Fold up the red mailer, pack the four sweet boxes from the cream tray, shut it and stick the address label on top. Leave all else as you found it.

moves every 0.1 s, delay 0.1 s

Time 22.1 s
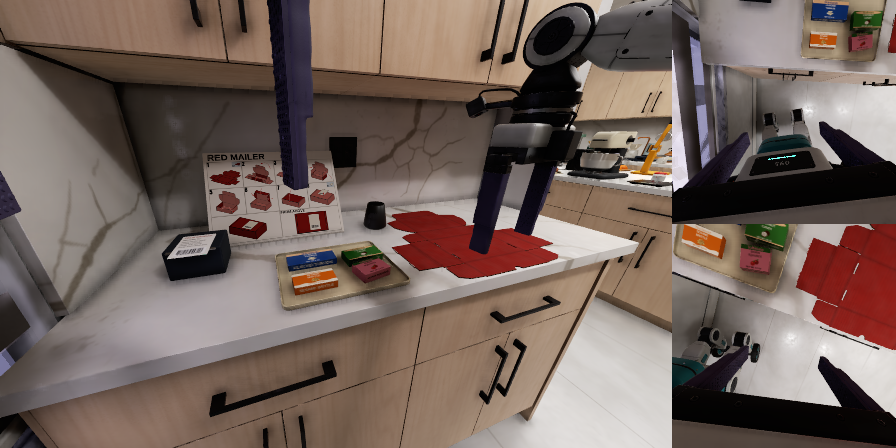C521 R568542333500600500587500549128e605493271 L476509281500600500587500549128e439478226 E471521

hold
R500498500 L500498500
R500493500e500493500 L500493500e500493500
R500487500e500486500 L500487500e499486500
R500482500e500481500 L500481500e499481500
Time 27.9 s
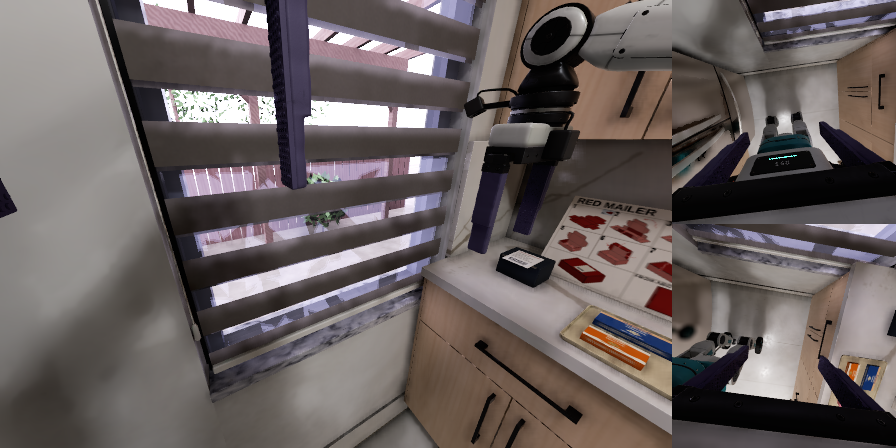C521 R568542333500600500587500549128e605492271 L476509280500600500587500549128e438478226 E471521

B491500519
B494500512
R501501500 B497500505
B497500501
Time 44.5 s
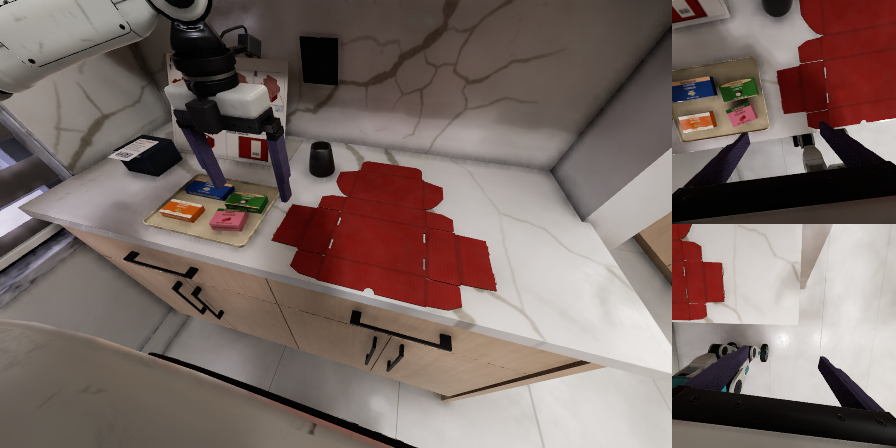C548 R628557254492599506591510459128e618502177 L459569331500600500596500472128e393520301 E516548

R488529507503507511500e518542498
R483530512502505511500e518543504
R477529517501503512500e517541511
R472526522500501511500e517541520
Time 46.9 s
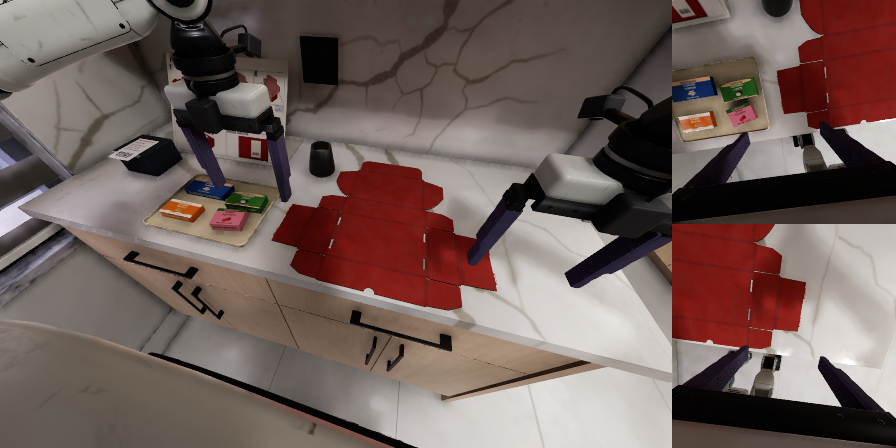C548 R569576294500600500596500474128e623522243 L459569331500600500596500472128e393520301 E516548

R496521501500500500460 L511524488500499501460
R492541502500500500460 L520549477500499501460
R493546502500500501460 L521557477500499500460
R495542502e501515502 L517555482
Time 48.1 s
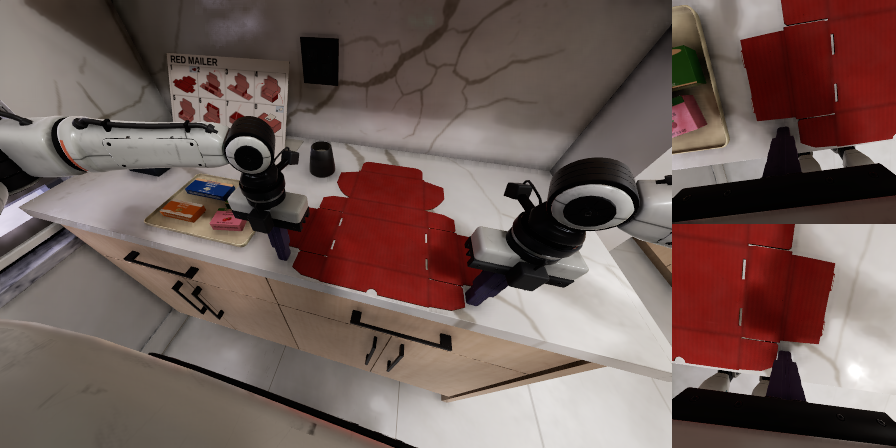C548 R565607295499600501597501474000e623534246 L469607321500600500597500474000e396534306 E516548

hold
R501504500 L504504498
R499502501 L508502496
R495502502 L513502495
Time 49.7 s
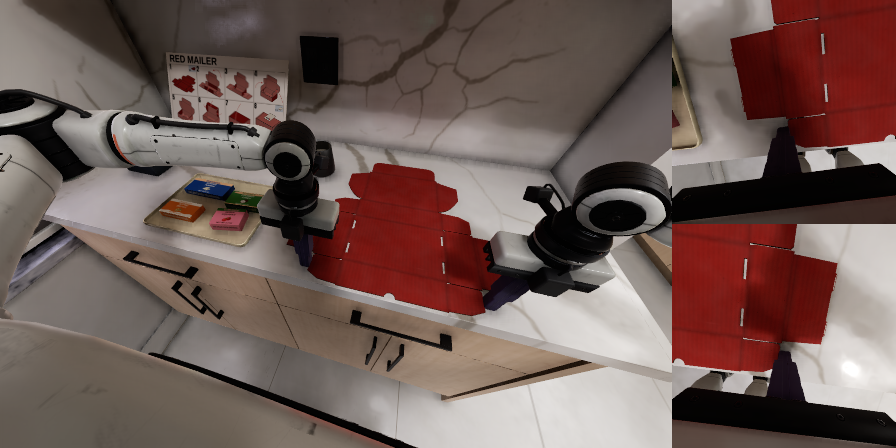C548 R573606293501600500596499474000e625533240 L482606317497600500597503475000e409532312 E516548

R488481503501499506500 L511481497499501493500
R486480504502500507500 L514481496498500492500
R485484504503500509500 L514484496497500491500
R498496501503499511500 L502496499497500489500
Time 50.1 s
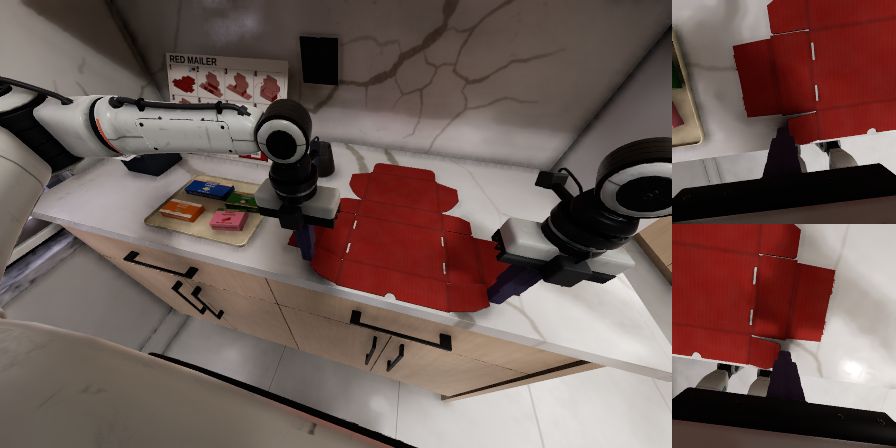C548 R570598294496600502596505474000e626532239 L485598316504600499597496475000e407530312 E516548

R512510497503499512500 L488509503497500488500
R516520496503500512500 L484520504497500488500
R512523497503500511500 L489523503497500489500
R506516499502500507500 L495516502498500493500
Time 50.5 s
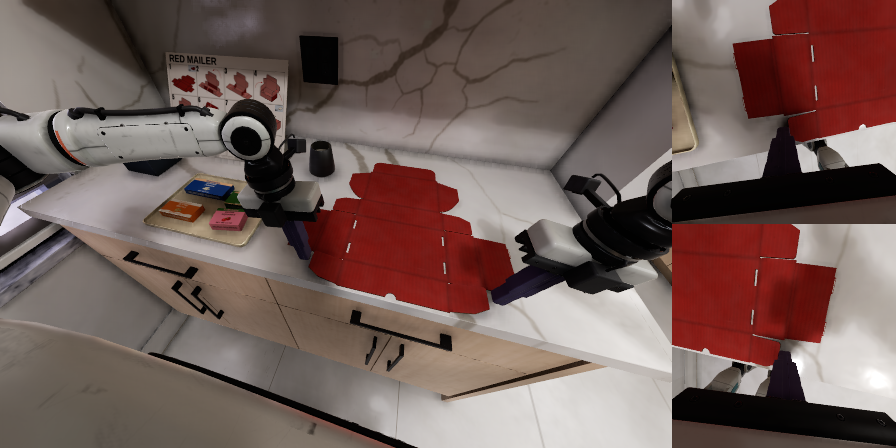C548 R574603293479598505594522475000e631537225 L481603317521598495594478475000e393537303 E516548

R502506500
hold
hold
R491498503500500501500e499495507 L509499497500500500500
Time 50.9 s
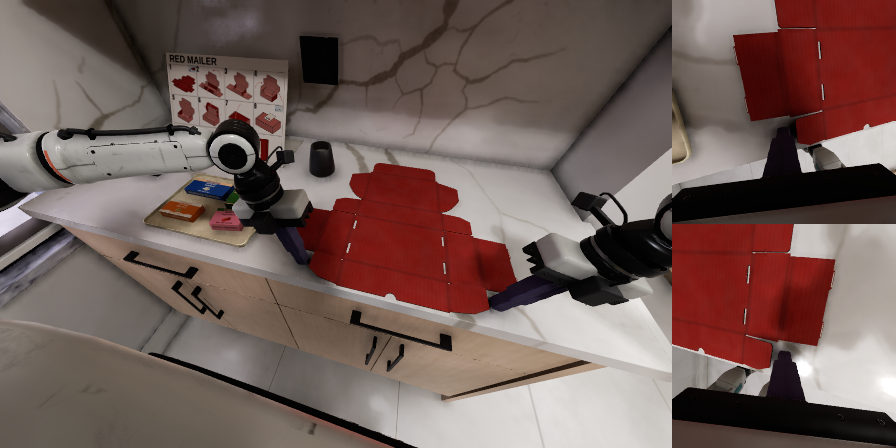C548 R575606292474596507593526475000e631538224 L480606317525597493593474475000e391538302 E516548

R481495505501500502500e498495510 L518496495499500498500
R482490505502500505500 L518490496498500495500
R482485504502500508500 L517485496498500492500
R478485505 L522484495499500493500
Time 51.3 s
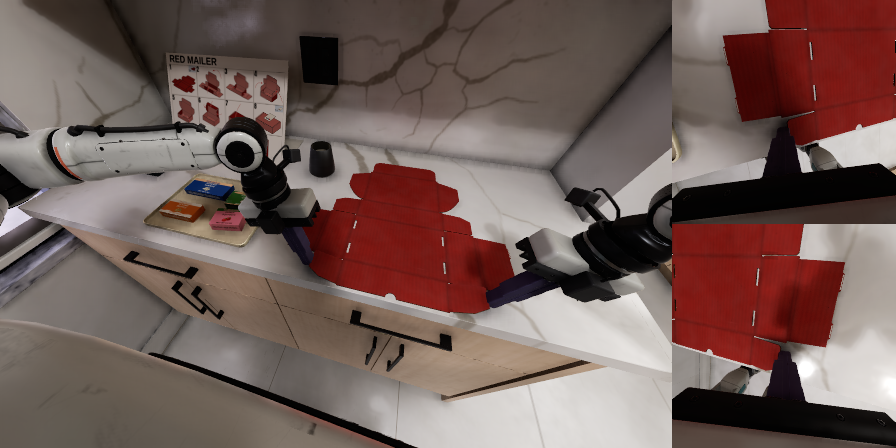C548 R571602294471595508592530475000e631536225 L485603316528596492593471476000e393537303 E516548

R474489506 L526488494
R477497507500500499500 L524497495501500502500e523494515
R477503506499500496500 L522503494502500505500e529493517
R477505506499500494500 L522505493502500506500e532495517
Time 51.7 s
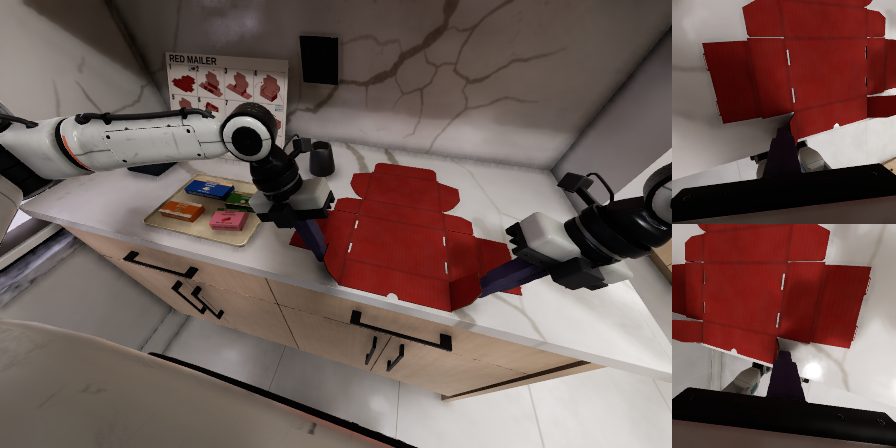C548 R560599296469595508592532476000e628535235 L495599314529595492592470475000e403535309 E516548

R478503506498500493500 L522503494501500506500e533494515
R478503506498500494500e485496529 L522503495501500505500e533495514
R481505506499500496500e487495524 L520505495501500504500
R487511504 L514511496
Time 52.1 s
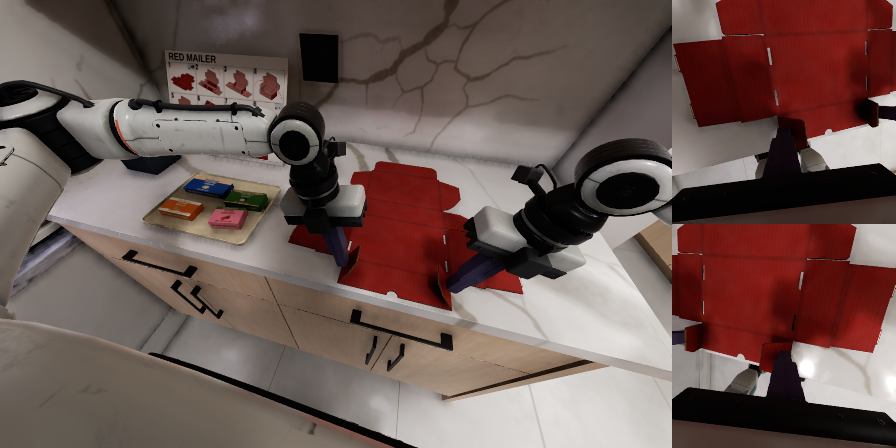C548 R551600299479598505594522475000e622532248 L505600311521598494594478475000e417532315 E516548

R493516501 L506517498
R497513500 L502513500
R499506500 L500506500
R500504500 L500503500
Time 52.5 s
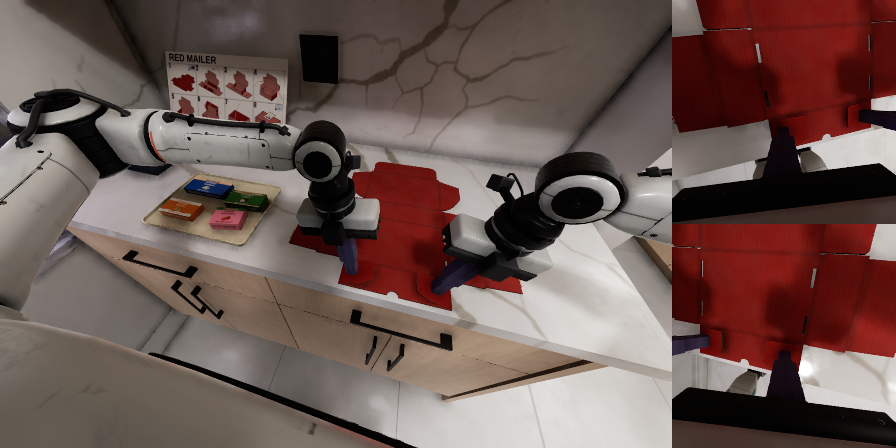C548 R548604300480598505595521475000e621534249 L507605310520598494595479475000e419535316 E516548

R502501500 L498500501
R511487497 L489486503
R523474495500500499500 L477473507500500501500
R538477497499500496500 L466477516501500504500
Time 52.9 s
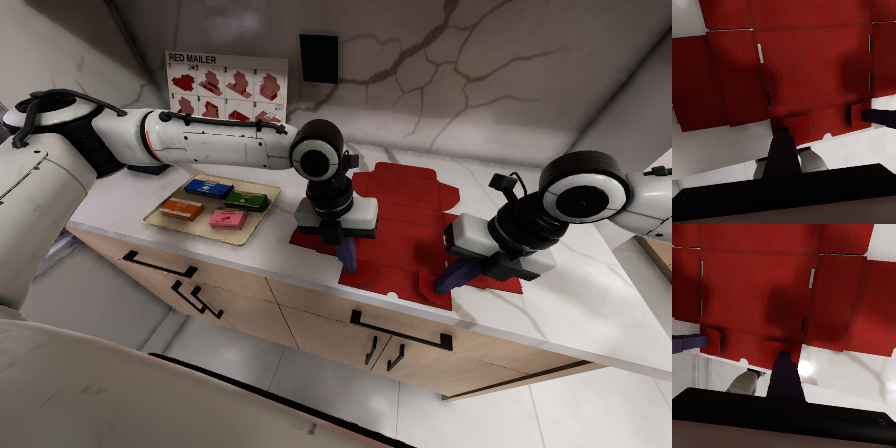C548 R551600299480598505594521475000e623532245 L504600311520598494595479475000e414532314 E516548

R548491505498500492500 L461491528502500508500e483490493
R545500525498500492500 L473500544502500508500e495493498
R537504542498500494500 L489503555502500506500e510498504
R533506549498500495500 L497505560501500505500e521502508
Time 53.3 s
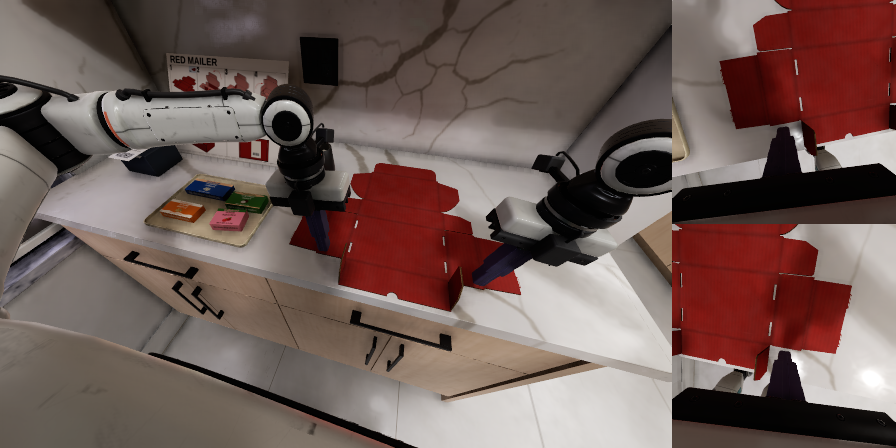C548 R570598306489599503596512475000e623531246 L491598327511599497596489474000e411531313 E516548

R532505551499500495500 L498505560501500505500e527499509
R529506550500500495500 L499507557502500505500
R526509547500500495500 L501509554503500504500
R520515543500500495500 L504515548503500504500
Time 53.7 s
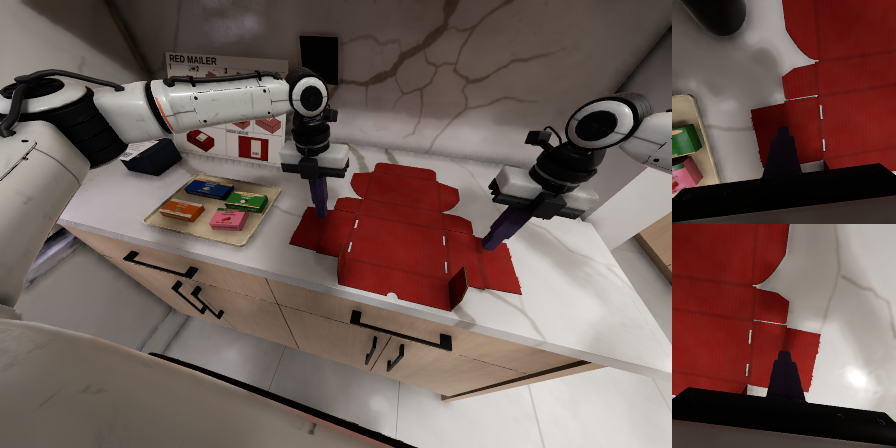C548 R583600327495600501597505474000e614532259 L490600352504600497597496474000e424532317 E516548

R513520537500500496500 L507519539502500504500
R504517523500500497500 L509516521
R496510510 L509510506
R491504504 L509504498502500500500
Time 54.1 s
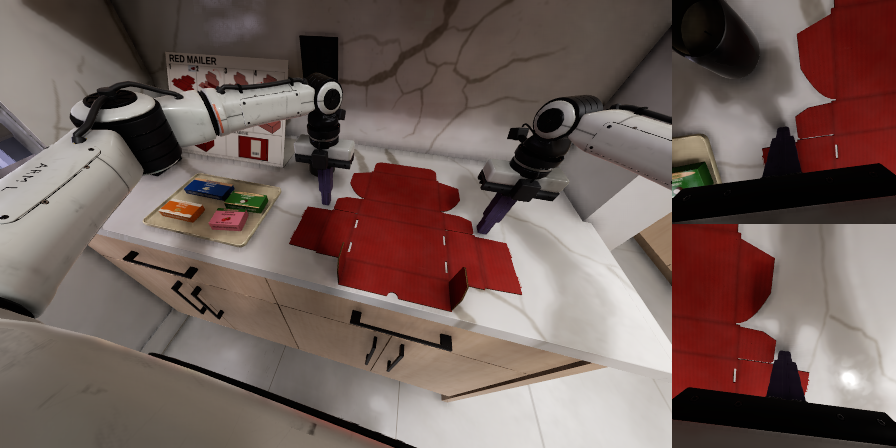C548 R588607339499600499597500474000e605535267 L493607365500600498597500474000e435535318 E516548

R490502503e497497502 L510502497e502502500
R491502503 L509502498
R494501502e498500501 L505501499e504497500
R493497502e499498500 L506496499
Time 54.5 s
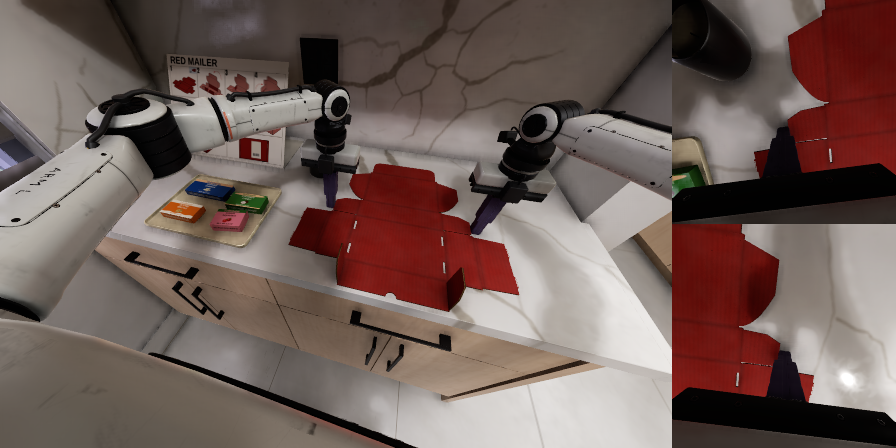C548 R586608340501600500597499474000e604535268 L495608364499600500597501475000e437536319 E516548

R492491503 L507491499
R491484503502500504500 L509484498499500496500
R488481503502500506500 L511481496499500494500
R485481504502499507500 L514481495498501493500
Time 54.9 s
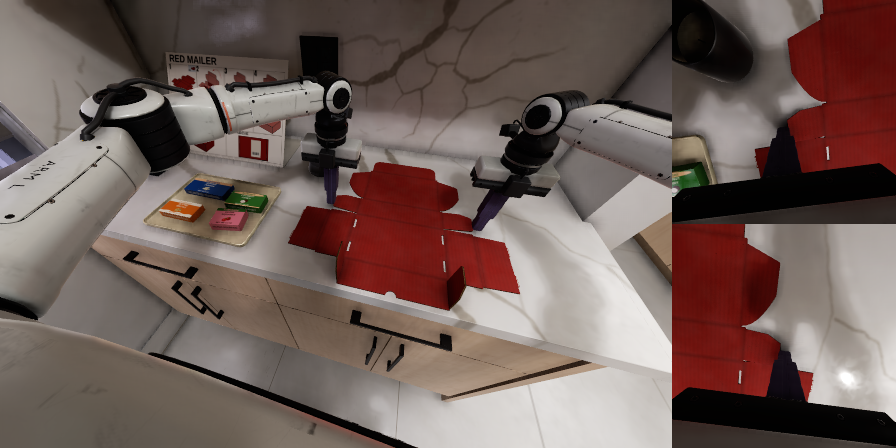C548 R585602341499600501596501473000e604532268 L496602364500600500597500475000e436532318 E516548

R485485504502499508500 L515484496498501492500
R497497500503499510500 L502496499497500490500
R511510497503499512500 L488510503497500488500
R516521496503500512500 L484522504497500488500
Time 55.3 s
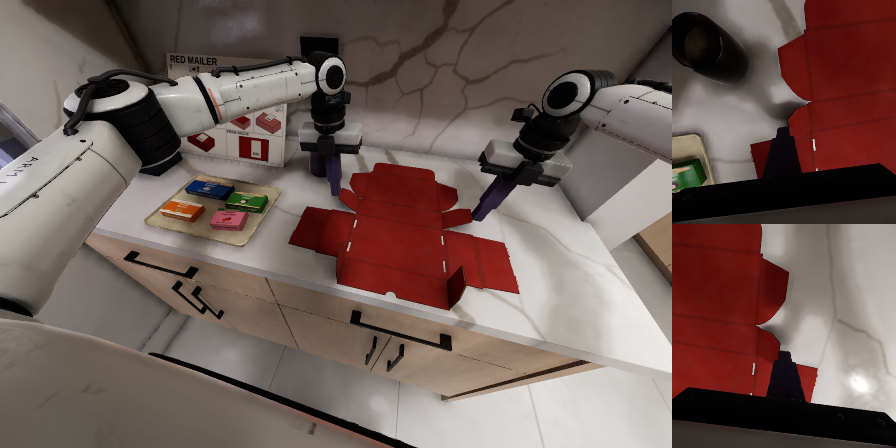C548 R583597341490599503596511475000e606532266 L498597364510599497596490475000e433532318 E516548

R512524497503501511500 L489524503497500489500
R506517498502500507500 L495516502498500493500
hold
hold
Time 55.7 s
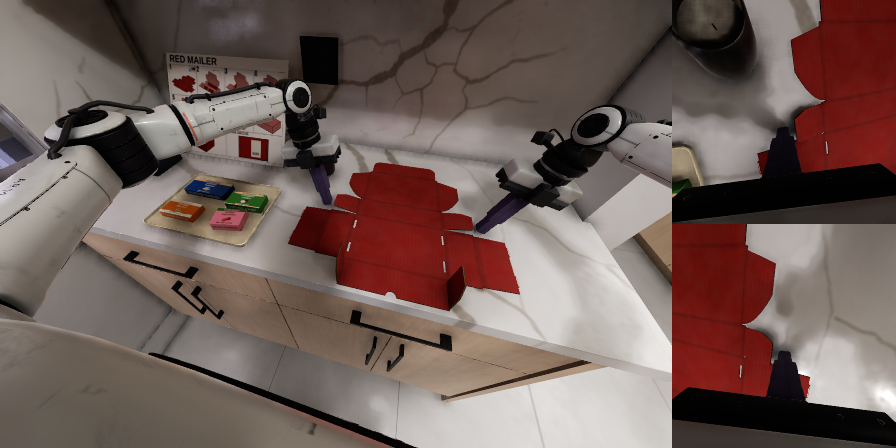C548 R588606340475597507593526475000e612539260 L493606365524597493594475475000e423540317 E516548

hold
R491498505500500501500 L510499499500500499500e505497501
R482496509500500502500 L519496498499500498500e511495502
R482490508501500505500 L518490498499500495500
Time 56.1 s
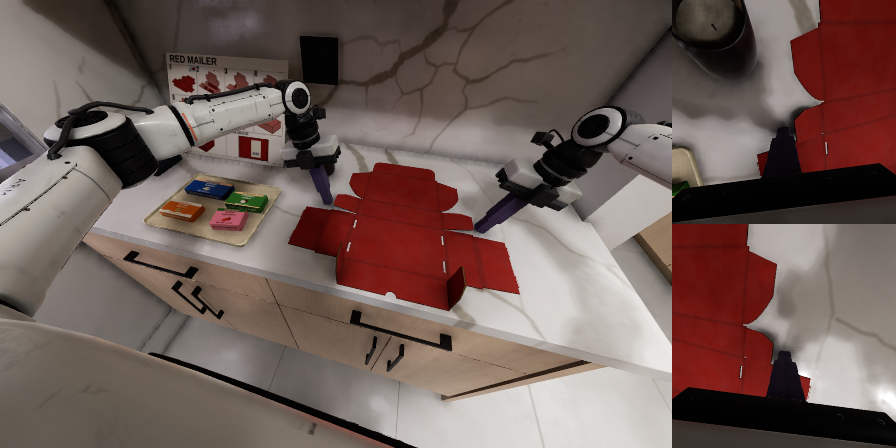C548 R586606341474596507593527475000e611539261 L495606365526596493593474475000e424539317 E516548

R482485506503500508500 L518485496498500492500
R477484507 L522484494
R473488508e493493508 L526488492
R477497507499500498500e490493509 L523497494500500502500
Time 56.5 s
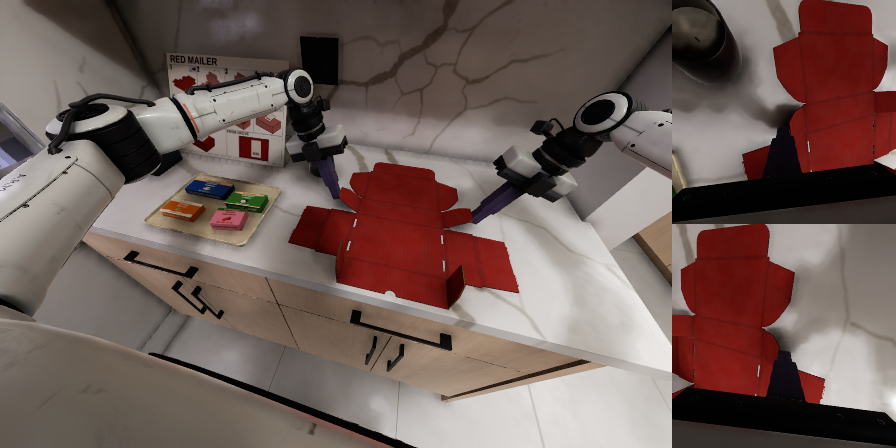C548 R578599344467594509591534476000e609537264 L503599363532594491591467476000e427537318 E516548

R477503505499500495500e487496513 L523503494502500505500
R477505506499500494500e485498513 L523505494502500506500
R477503507499500494500e483494513 L523503494502500506500
R478504506498500494500e482497513 L522504494502500505500
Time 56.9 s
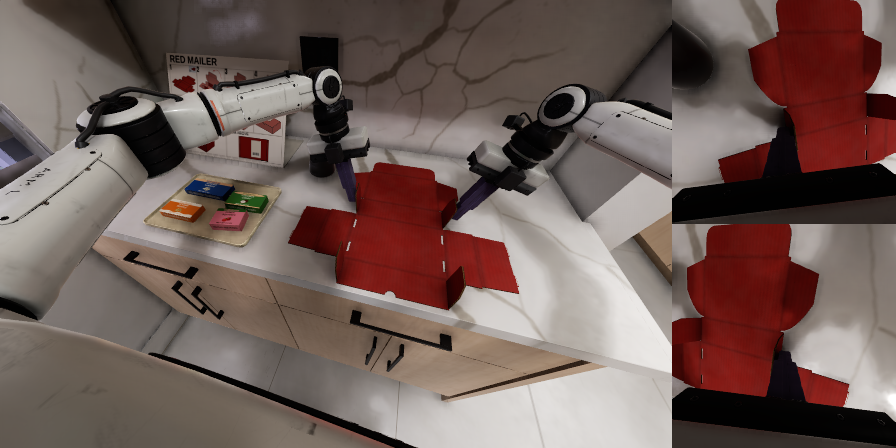C548 R569600346473596507593528476000e605536268 L511600361526596493593473475000e435536319 E516548

R481506505498500496500e483500511 L519506495501500504500
R487511503 L513511497
R493516502 L507516498
R497513501 L502513500
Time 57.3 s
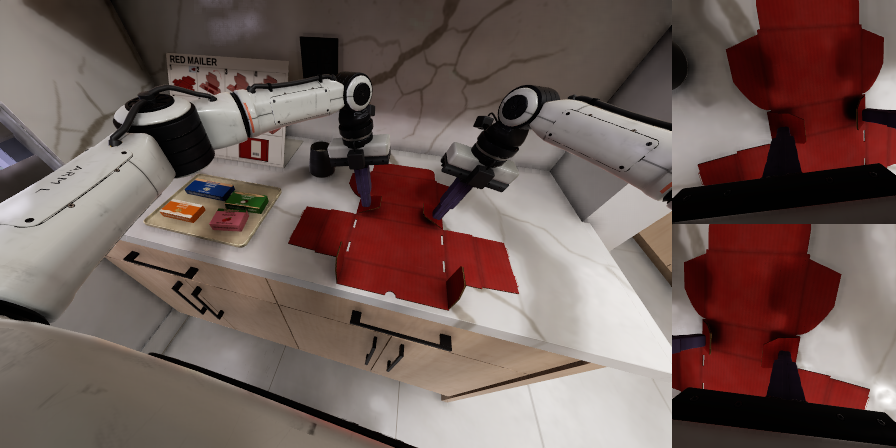C548 R561604348479598505594521475000e597537273 L520604359520598494595479475000e446537318 E516548

R500507500 L500507500
hold
R502501500 L498501501500500501500
R511487497500500499500 L489487504
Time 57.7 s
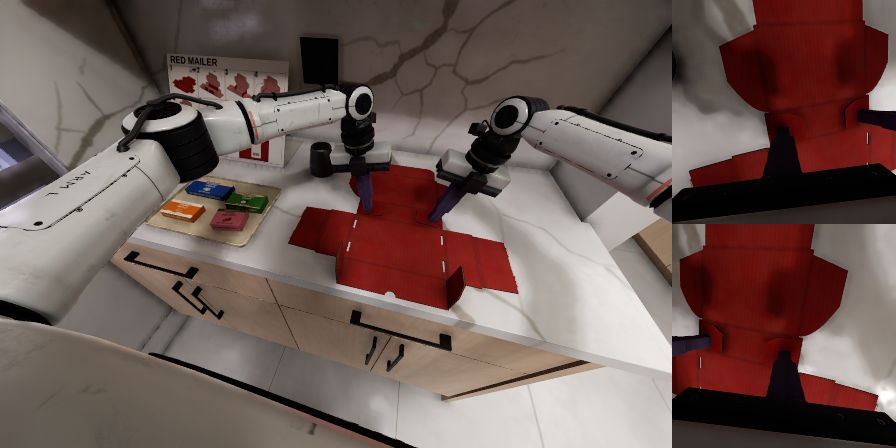C548 R561606348479598506594522475000e597538273 L520606359520598495595479475000e446537319 E516548

R524473493 L475473506
R539476485499500496500 L459476506501500504500
R549491476498500492500e525488479 L446491503502500508500
R550501466498500492500 L440501494502500508500
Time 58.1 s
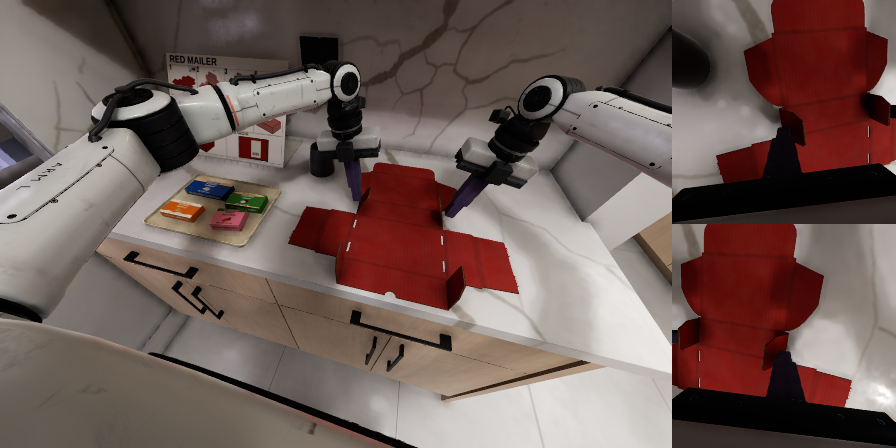C548 R573597343484599505595517475000e606533266 L507597361516599496595484475000e434533318 E516548

R545504457498500494500 L439504485501500507500e447496491
R542505453498500495500 L441504480501500506500e448496487
R539507454498500495500 L444507479501500506500e452496484
R528516458497500494500 L455517478500500506500
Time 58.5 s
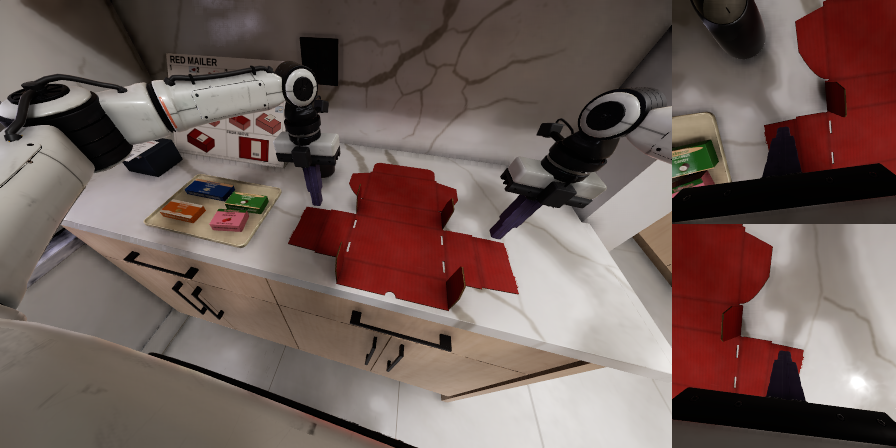C548 R593599325493600503596507475000e621532249 L480599354506600499597494475000e411531313 E516548

R515522466497500494500 L469523478500500505500
R504519481 L487520485500500504500
R497512495 L501511494
R493506502 L508505497
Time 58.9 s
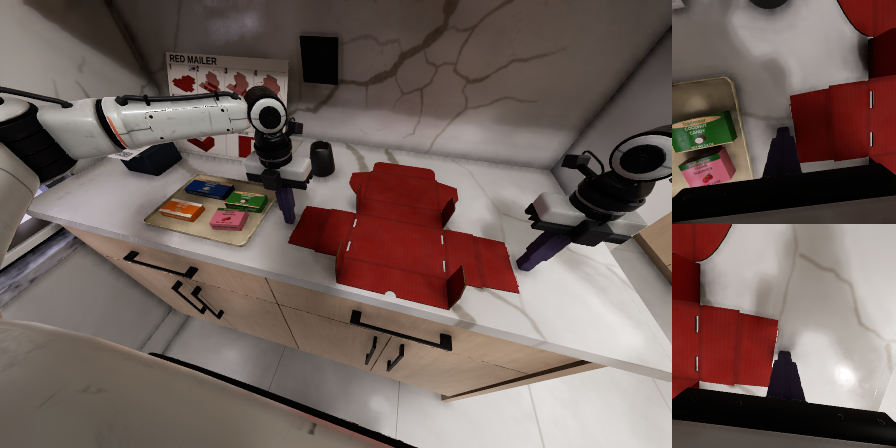C548 R599606313500600501597500474000e625534242 L470606347500600501597500475000e405533310 E516548

R490502503 L509502497
R491502503 L509502498
R494501502 L507501499
R495498502 L507498499
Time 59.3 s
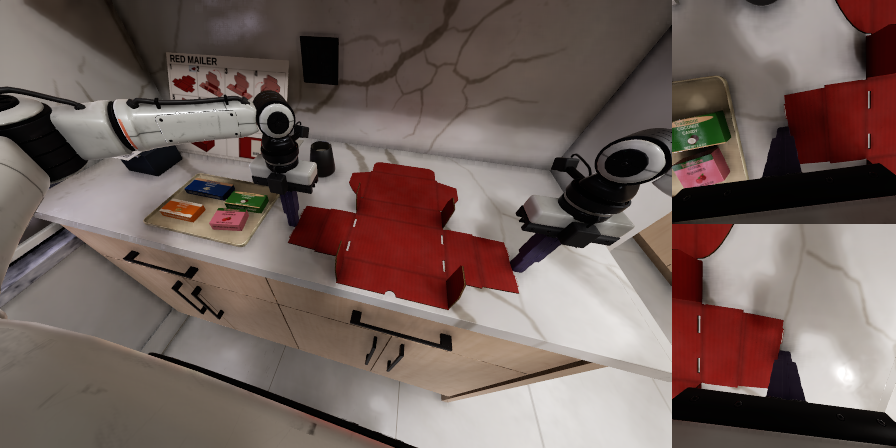C548 R597607313501600500597499474000e624534244 L472607346498600500597502475000e407533311 E516548

R494494502 L507494498
R493488502 L508488498
R491484503 L509484498
R488482504e498489502 L512482497
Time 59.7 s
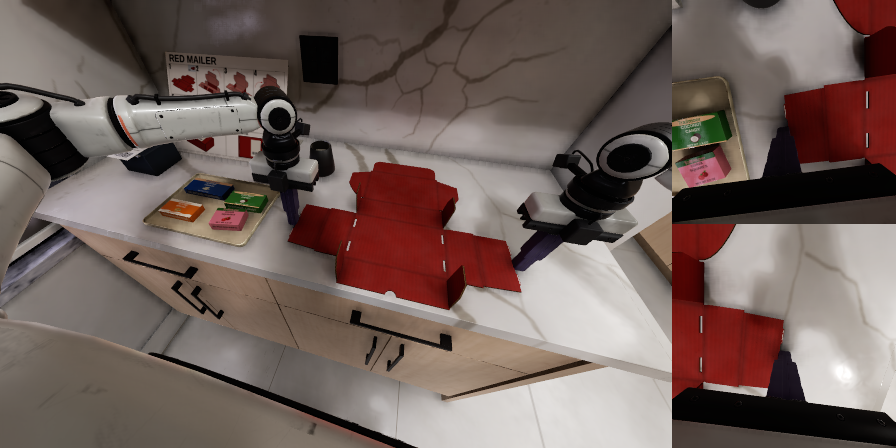C548 R596604313501600500597499474000e624533244 L472604346498600501597503475000e407532311 E516548

R486482504e497489504 L514481497
R483482505 L517482496
R483487505 L516487496
R500500500 L499499501
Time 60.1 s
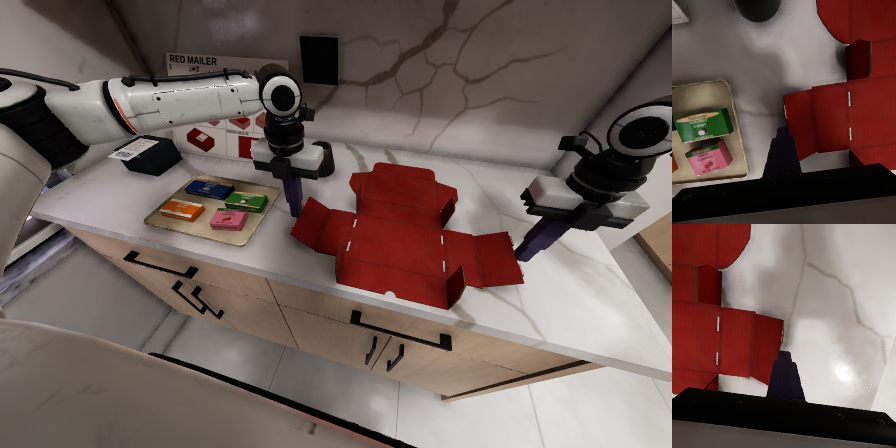C548 R592596315501600500597499474000e622529247 L476596345498600500597502475000e410529313 E516548

R519513496 L481513506
R521525495 L479525506
R514530497 L487529504e490510496
R506521498 L495520502
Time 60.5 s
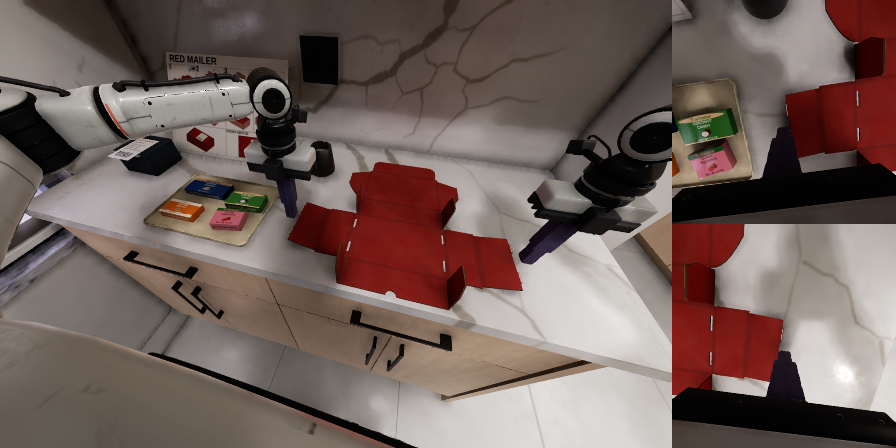C548 R597601313500600500597500474000e624532243 L471601346499600500597501475000e405532310 E516548

L498507501
hold
hold
R494501503 L507501499
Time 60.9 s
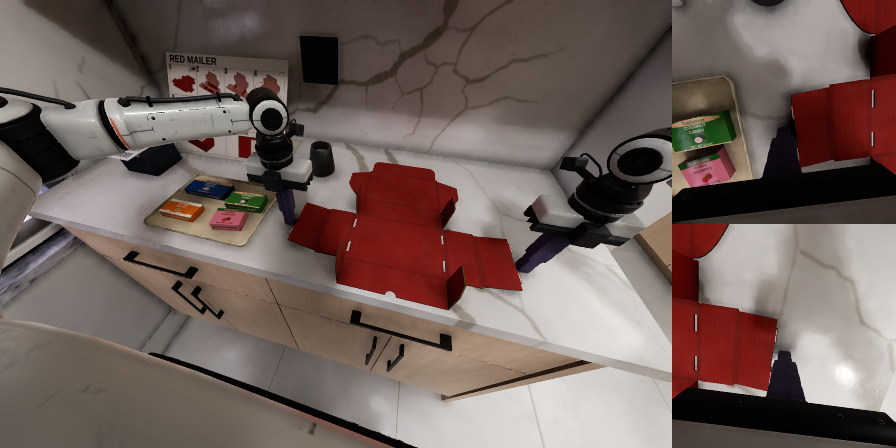C548 R599606313500600500597500475000e625534242 L469606347499600500597501475000e404533310 E516548

R488501504 L513501498
R489496503500500501500 L513496498500500499500
R491489502501500502500 L509489498499500497500
R489482503502500505500 L511482497499501495500
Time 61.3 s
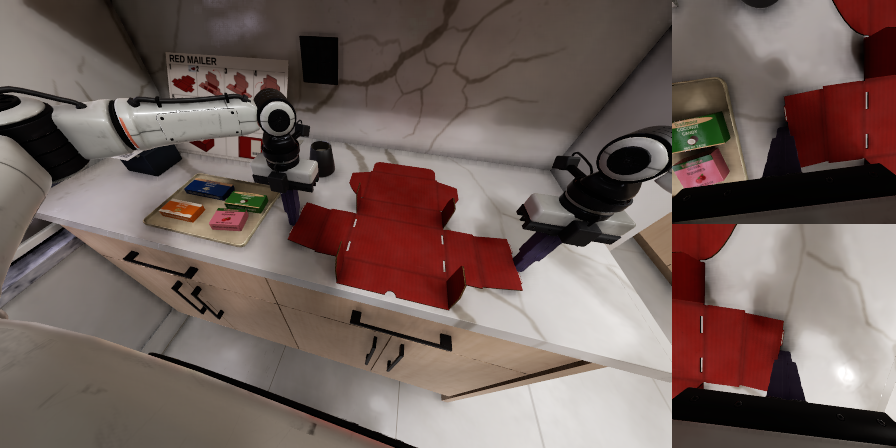C548 R596605313499600500597501474000e624533244 L473605346500600500597500475000e406533311 E516548

R488478503502500507500 L512478497499501493500
R486476504502500508500 L514476496498500492500
R483475505502500509500e500492499 L516474495497500491500
R479474506503500510500e500492499 L520473495497500490500
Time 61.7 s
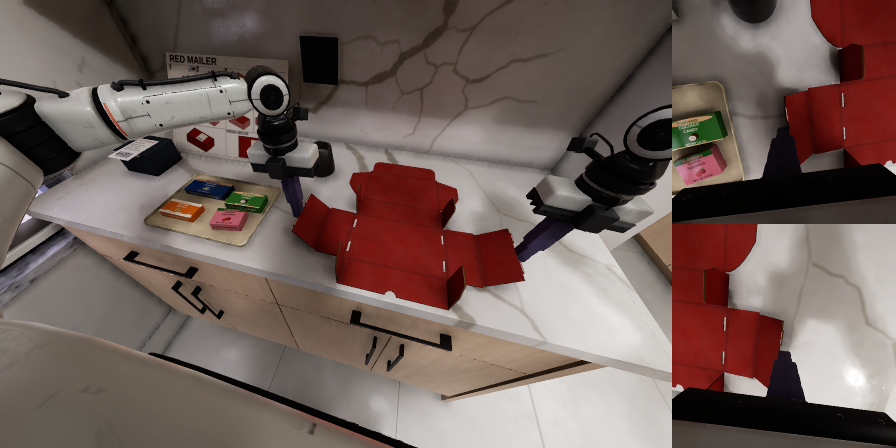C548 R591595315490599503596510474000e624531243 L478595345509600497596490475000e405530310 E516548

R476474506503500510500e499494501 L524474494498500491500
R472475507502500508500e496494506 L528476493498500492500
R468478509502500507500 L533478491498500493500
R464484510 L536484491
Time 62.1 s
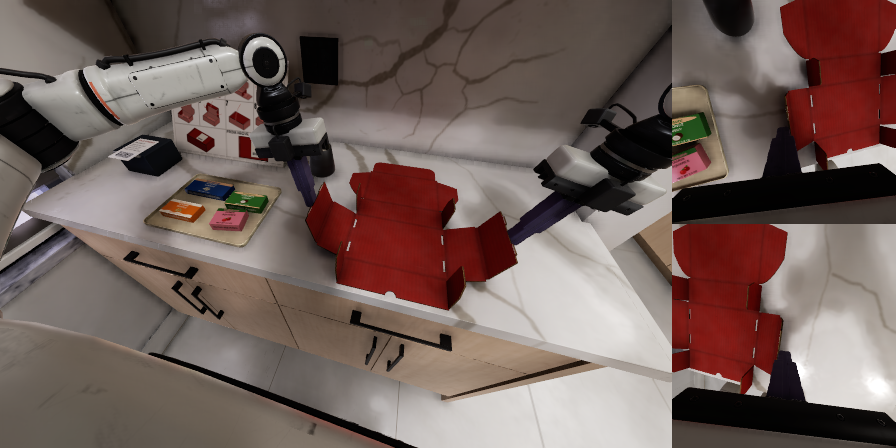C548 R580584318477597506594523475000e623528245 L488584342522597494594477475000e409528312 E516548

R468491509 L531491492500500498500e520492507
R501500500 L499500501500500500500
R535504491500500499500 L465505510500500502500
R546501488499500497500 L454501512501500503500
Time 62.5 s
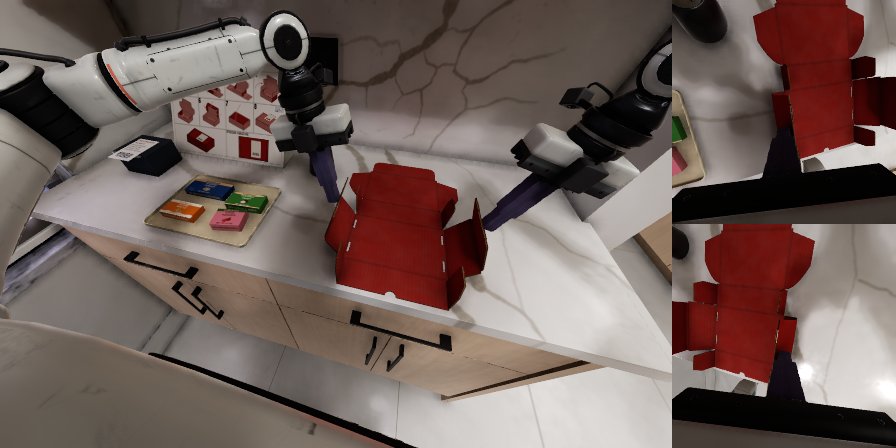C548 R573581320475597507593526475000e621527248 L496581340524597493594475475000e412526313 E516548

R540494487499500495510 L461490510501500503500
R526491477500500492500e509491478 L480471506501500502500
R510492466501501490515 L502457500500500500500e508478500
R495496462501501490500 L530468491499500498500
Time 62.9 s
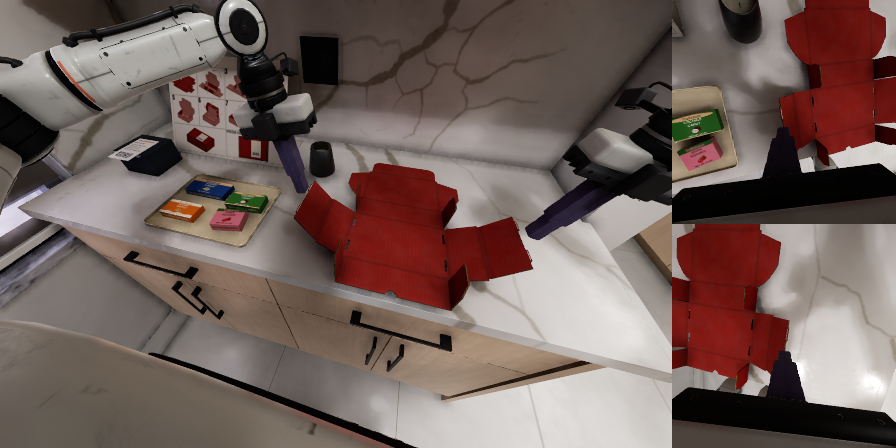C548 R589579312482598506595519475000e626526238 L480576344521598494594479475000e404525309 E516548

R485501463501500491504 L552488486499500496500
R480503465500500493500 L562500484498500495500
R477503467500500494504 L563503483498500494500
R472504476500500495500 L560512484499500492500e530505509
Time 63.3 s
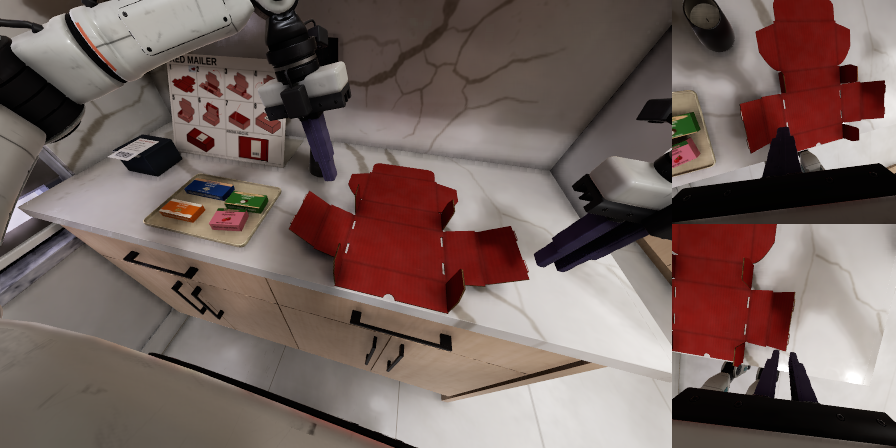C548 R582579294497600509597505474022e629525229 L503567338527596492593472475000e420521315 E516548

R467506487500500496500 L557523485499500492500
R465507499500500498500 L553531487498500492500
R465508506500500500505 L548536488498500492500
R465507508501500500500e486494529 L536541491499499493500
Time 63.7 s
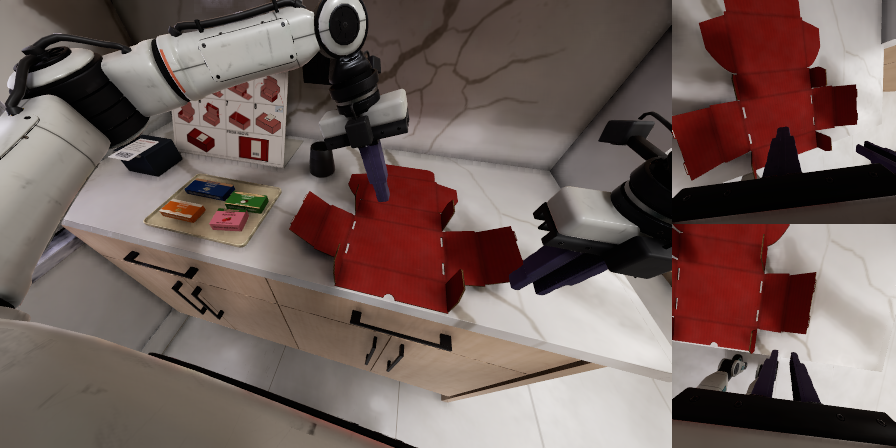C548 R568581290503599510597500474027e625523240 L528578332537592489589462476000e433528318 E516548

R466508508e484493528 L523546494499499495500
R472512507502500500500 L514549496499500496500e504524502
R481517506 L510548498500500497500
R490521504502500501500 L506534499
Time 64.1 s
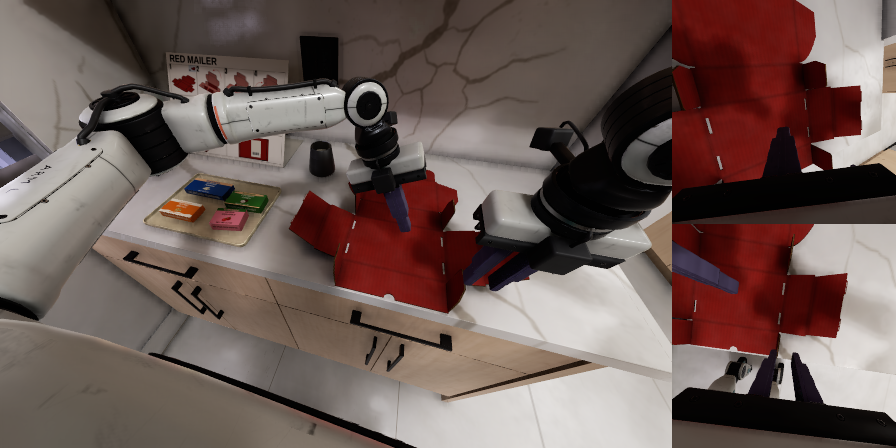C548 R555586293504599512597499474027e618521250 L538597329543590488587456477000e436538318 E516548

R497523503 L501520500
R500524502502499500500 L499513501
R501523502 L499512500
R501514501501500500500 L500511500
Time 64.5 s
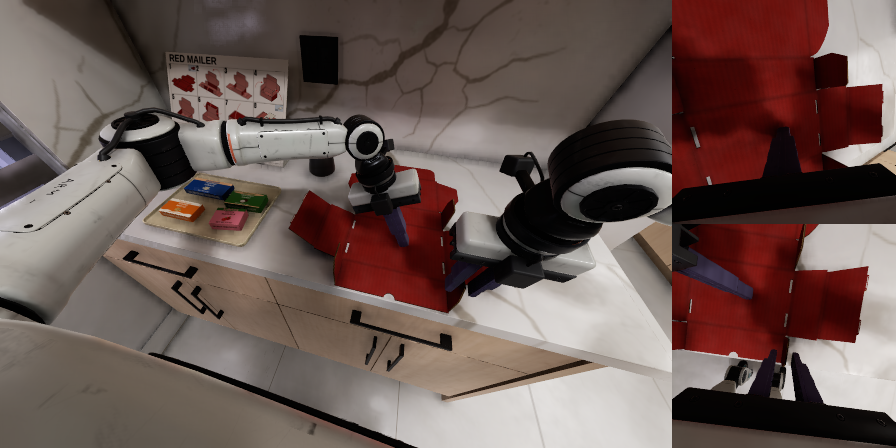C548 R553596295504599515597500475027e618527252 L539605329544589489586455477000e436542319 E516548

R501505501
hold
hold
hold
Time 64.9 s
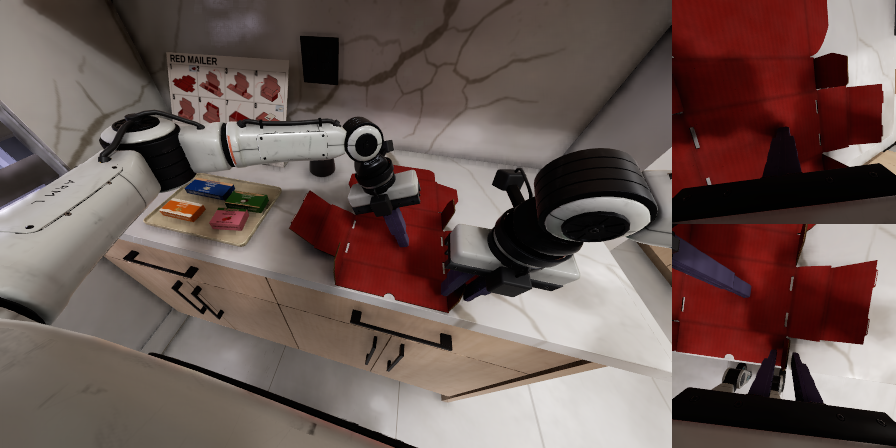C548 R554598295504599515597500474027e619527252 L539605329544589489586454477000e436542319 E516548

hold
R501500502
hold
R501500502
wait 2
R501501501
R500501499500500500494
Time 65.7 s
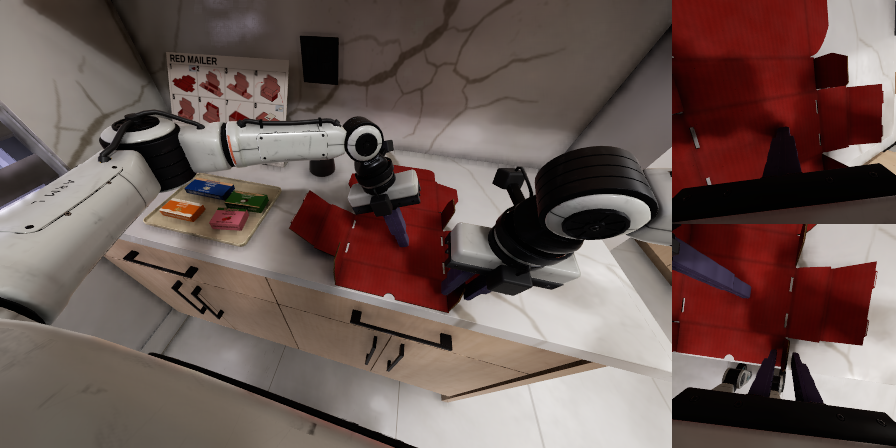C548 R554598295504599515597500474027e619527252 L539605329544589489586454477000e436542319 E516548

R498501497
R498501497
R499500499
hold
